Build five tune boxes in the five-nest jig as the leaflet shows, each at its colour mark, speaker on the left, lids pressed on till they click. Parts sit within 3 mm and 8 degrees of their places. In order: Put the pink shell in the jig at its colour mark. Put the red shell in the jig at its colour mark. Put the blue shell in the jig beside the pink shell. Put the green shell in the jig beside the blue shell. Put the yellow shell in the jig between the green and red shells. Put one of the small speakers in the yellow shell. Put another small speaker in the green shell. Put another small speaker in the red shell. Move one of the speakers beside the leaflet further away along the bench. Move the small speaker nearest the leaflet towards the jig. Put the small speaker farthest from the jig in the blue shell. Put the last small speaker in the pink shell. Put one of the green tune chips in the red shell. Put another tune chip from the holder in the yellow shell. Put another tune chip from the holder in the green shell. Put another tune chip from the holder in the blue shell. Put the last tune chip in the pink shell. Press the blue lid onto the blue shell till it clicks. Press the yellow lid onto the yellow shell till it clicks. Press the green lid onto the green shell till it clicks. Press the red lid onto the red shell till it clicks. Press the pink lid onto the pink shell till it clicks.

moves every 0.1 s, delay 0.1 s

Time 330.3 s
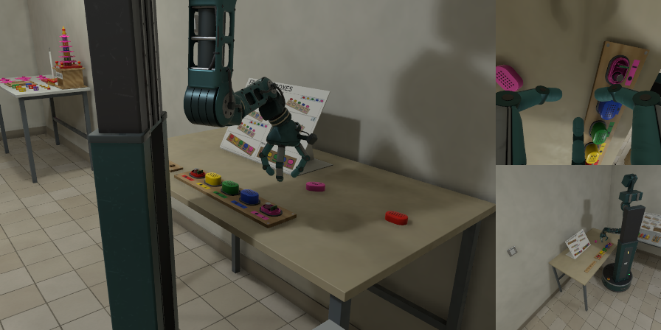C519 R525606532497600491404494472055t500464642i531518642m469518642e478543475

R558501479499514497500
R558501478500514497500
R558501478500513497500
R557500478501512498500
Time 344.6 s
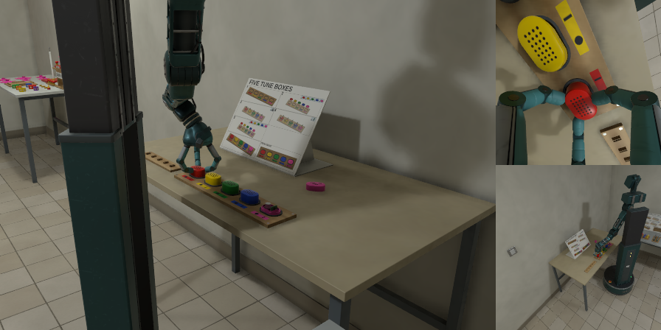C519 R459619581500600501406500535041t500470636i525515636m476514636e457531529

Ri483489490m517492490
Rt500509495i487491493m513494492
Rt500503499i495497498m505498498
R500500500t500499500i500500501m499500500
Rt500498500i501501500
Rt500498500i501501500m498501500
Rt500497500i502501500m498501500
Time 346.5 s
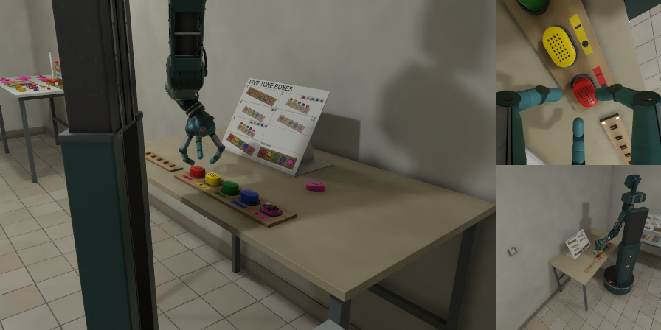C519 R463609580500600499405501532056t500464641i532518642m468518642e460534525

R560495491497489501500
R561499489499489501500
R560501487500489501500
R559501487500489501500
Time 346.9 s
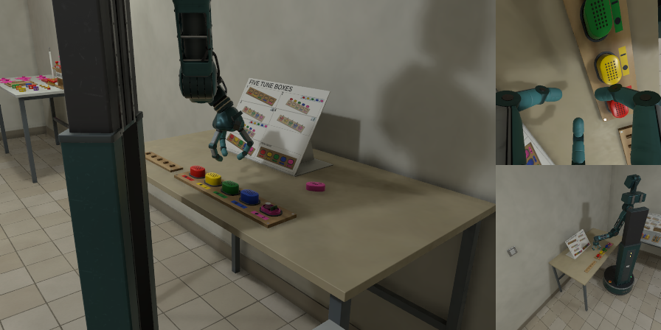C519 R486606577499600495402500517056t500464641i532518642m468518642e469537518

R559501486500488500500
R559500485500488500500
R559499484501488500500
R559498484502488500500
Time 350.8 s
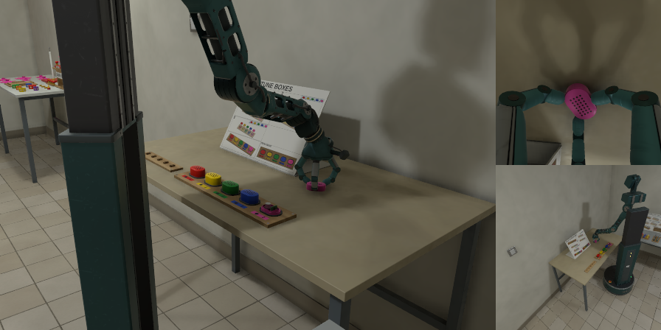C519 R550623558500600500404500471042t500469637i525515636m476514637e492537509

hold
R500496500i492495497
R500492500
R500488500
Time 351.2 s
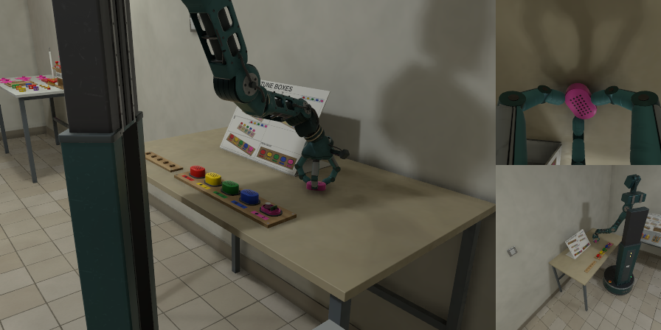C519 R550622558500600500404500471042t500470637i525515636m476514637e491537509

R499485499
R497483496500503500500
R494482492500505500500
R487479483499509500500
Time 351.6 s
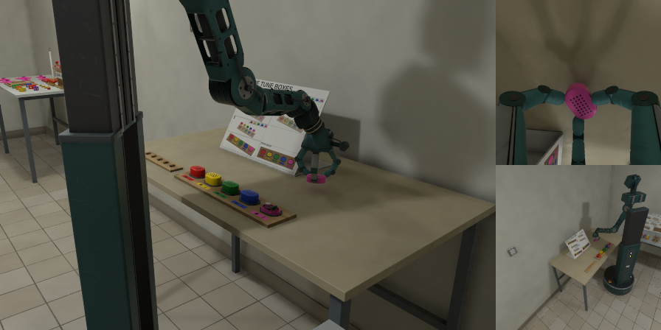C519 R549615557500600500403500474042t500470637i525515636m476514637e489539506

R480477473499513500500
R472484463500516500500
R468495457500517501500
R466501455500517501500
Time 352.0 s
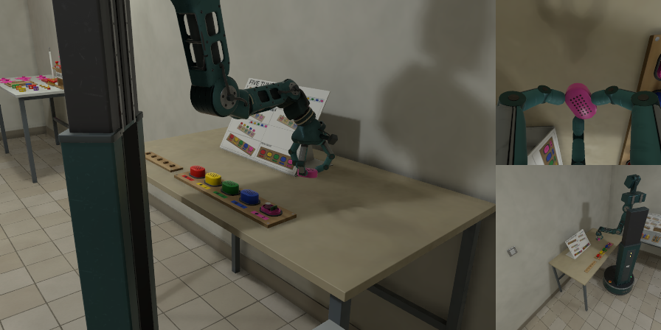C519 R539607544501600500400501493041t500470637i525515636m476514637e479543496

R466503455500518501500
R466503455499518500500
R466502456499517500500
R468501459500516500500
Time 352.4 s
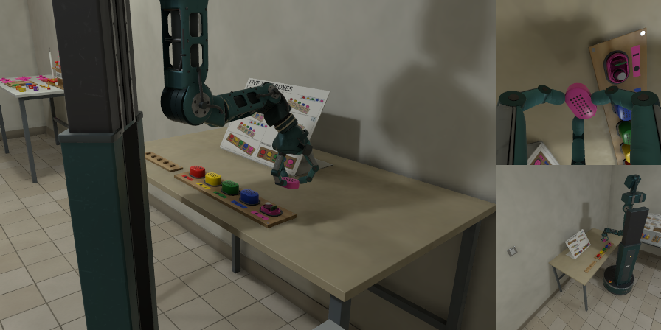C519 R525608525500600500402500519041t500470637i525515636m476514637e465544481

R473502465500515500500
R482508476500510501500t500504498i493494497m508496496
R490513487499506501500i493494497m508496496
R496510496i493494497m508496496
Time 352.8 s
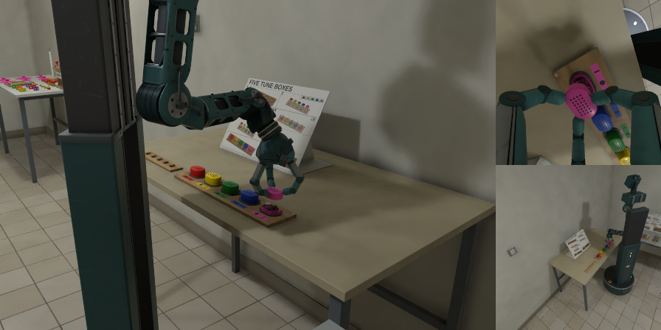C519 R515610512500600501407500537042t500470637i526515637m476514637e455542470

Ri493494496m508496496
R500500500i493494496m508496496
Ri493494497
Ri493494497m508496496
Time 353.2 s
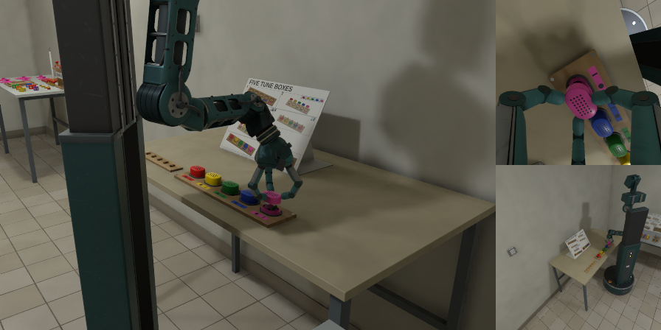C519 R514612512500600500407500538041t500470637i525515636m476514637e455542470

Ri493494497m508496496
Ri493494497
Ri493494497
Ri493494497m508496497
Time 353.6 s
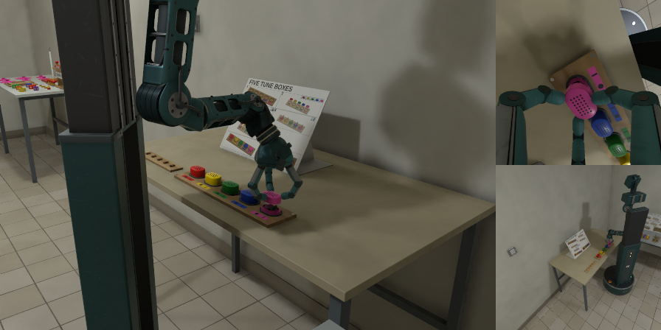C519 R514612511500600500407500538042t500470637i526515637m476514637e455542470

R499502501501500499500i493494496m508496496
R499505501501499499500i493494496m507497496
R499507500i493494496m507497496
R500507501501499499500i493494497m507497496
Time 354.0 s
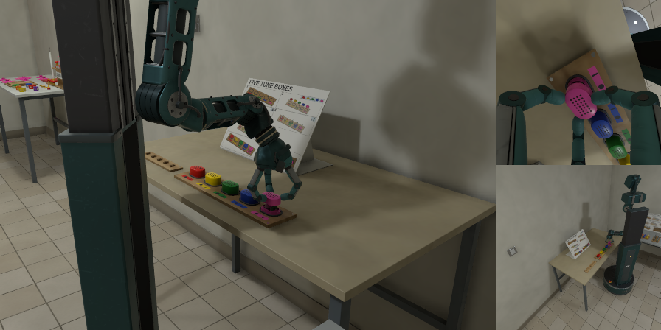C519 R514613512501600500407501537041t500470637i525515636m476514637e455541469

R500507501i494494497m507497496
R499507500i494494497m507497496
R500506500i493494497m507497496
R500505500i493494497m507497496
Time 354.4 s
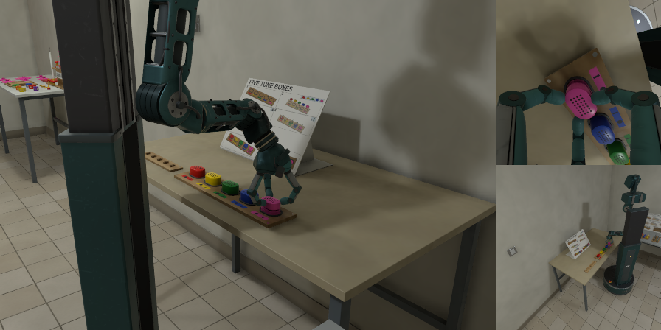C519 R514616512502600501407501536041t500470637i525515637m476514637e455541469

R500504500i493494497m507497496
R500503500i493494496m507497496
R500502500i493494496m507497496
Ri494494497m507497496
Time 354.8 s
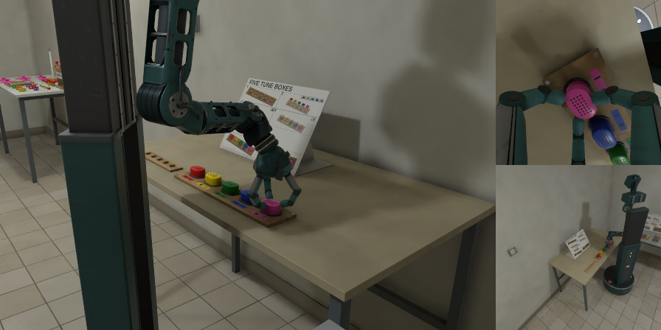C519 R514618512502600501407501536041t500470637i525515636m476514637e455542469

Ri494494497m507497496
Ri494494497m507497496
Ri494494498m507497497
R500502500t500508496i489491494m512494493
R500504500t500512493i484488490m518491489
R500506500i483487490m518491489
R500507500i483487490m518491489
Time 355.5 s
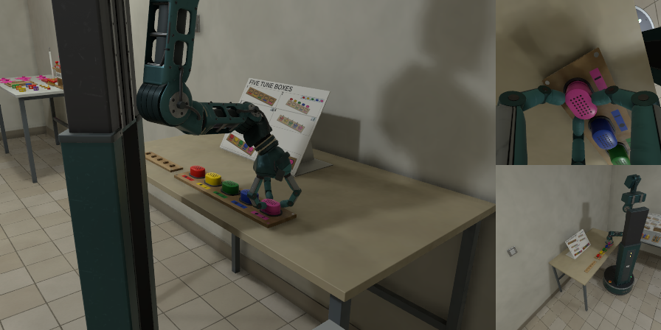C519 R514618512502600501407501536041t500470636i526515636m476514636e456542470

R500507500i484487491m518491489
Rt500512494i484487491m518491490
R500505500i484487491m518491490
R500502499i484487491m518491490
R500499499i484487491m517491490
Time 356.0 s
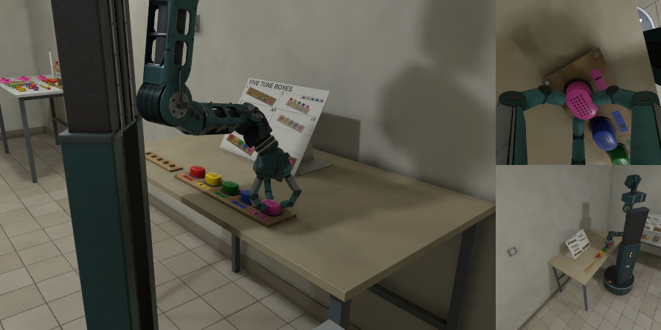C519 R514619512502600501407501536041t500470636i526515636m476514636e456542470

R500495499i484487491m517492490
R500492500i483487489m517492489
R500491500i482487489m517492489
R499493500i483487489m517492489
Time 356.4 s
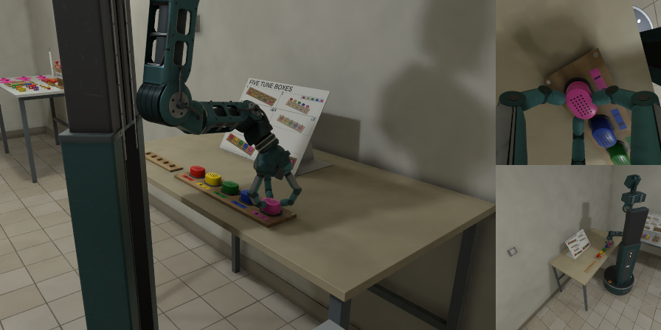C519 R514617512502600501407501537041t500470636i526515636m476514636e455542469

Ri483487490m517492489
Ri483487490m517492489
Ri483487490m517492489
Ri483487490m517492489
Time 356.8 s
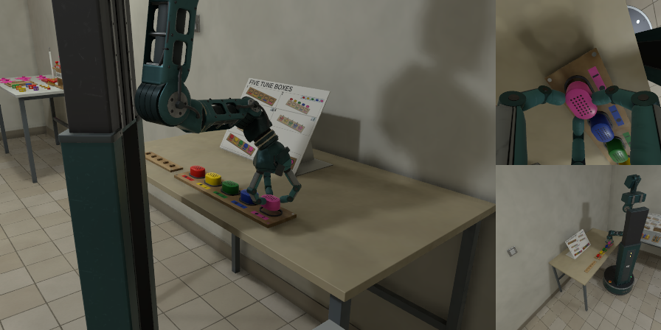C519 R514615512502600501407501536041t500470636i526515636m476514636e455541469

Rt500512493i483487490m517492489
Ri483487490m517492490
Ri483487490m517492490
Ri483487490m517492490
R501502500i483487490m517492489
R502504500500499500500i483487490m517492489
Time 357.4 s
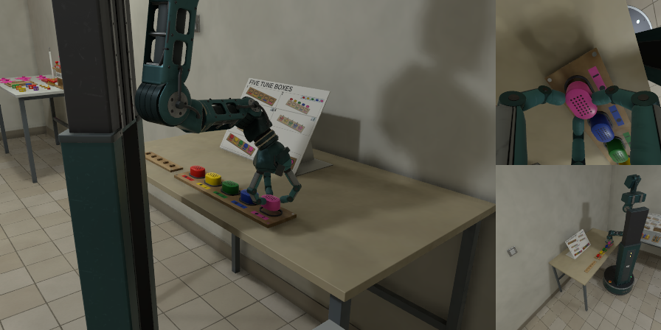C519 R514615512502600501407501536041t500470636i526515636m476514637e455541469

R501506500i483487490m517492489
R500506500i483487490m517492489
R500506500i483487490m517493489
R501505500i483487490m517493489
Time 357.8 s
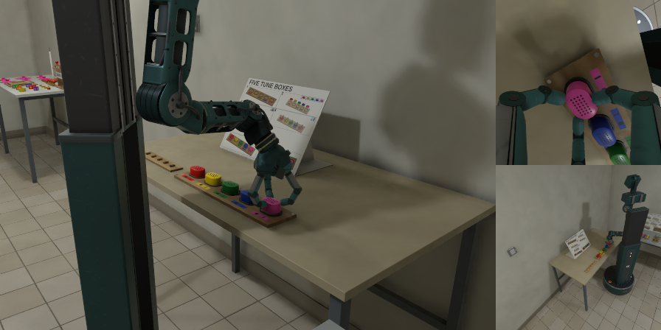C519 R514617512502600501407501536041t500470636i526515636m476514637e455542469

Ri483487490m517493489
R500501500i484487490m517493490
Ri484487490m517493490
Ri483487490m517493490
Ri483487490m517493490
Rt500506497i491493496m509496496
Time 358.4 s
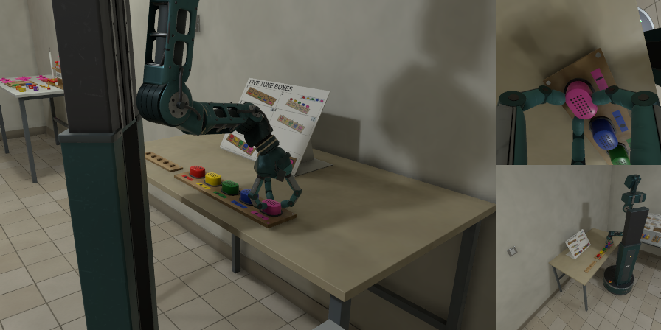C519 R514618512502600502407501536041t500470636i526515636m476514636e456542470

R500500500t500501500i499500500m501500500
Rt500499500i501500500m499500500
Rt500498500i501501500m498501500
Rt500497500i501501500m498501500
R500500500t500497501i502501502m497502500
Rt500495504i506503507m493504505
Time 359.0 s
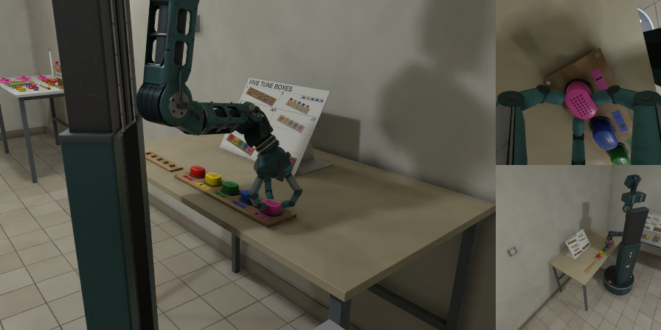C519 R514618512502600501407501536045t500468636i528516637m475515637e456542470

Rt500496505i505503507
Ri502501503m496502504
R500498500t500498504i502501503m497502505
R500495500t500494510i506503509m493504511
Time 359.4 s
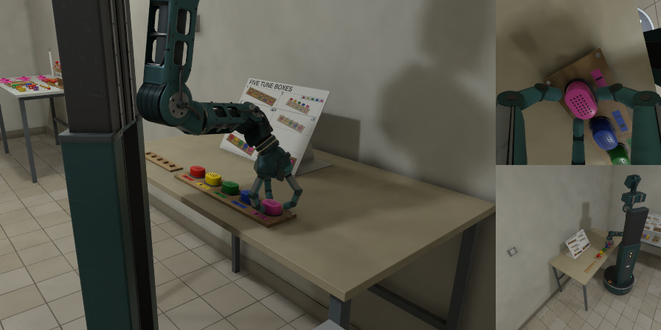C519 R514618512502600501407501536057t500464641i532519643m468518642e456542470

R500491500t500492510i507504509m492504510
R500487500i505503507
R500484500
R499482500499500501500
